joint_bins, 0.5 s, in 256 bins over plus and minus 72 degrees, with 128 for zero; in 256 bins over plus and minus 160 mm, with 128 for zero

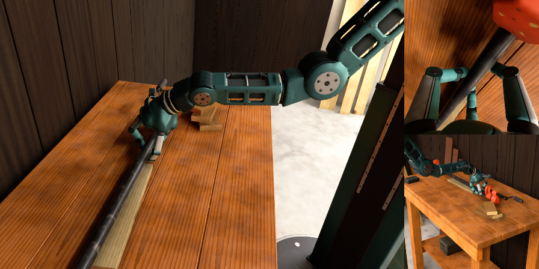R joints 37 27 59 -16 -29 -162, 536 -370 23, 22 -24 -95, -67 67 -32, 28, tips 0 -13 144, 24 14 153, -23 13 152. Torso joints 790. Camera 848 264 532, -51 -66 -55, -81 58 6

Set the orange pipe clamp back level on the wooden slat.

128 129 126 128 129 128 22 128 128 128 128 128 128 128 128 128 128
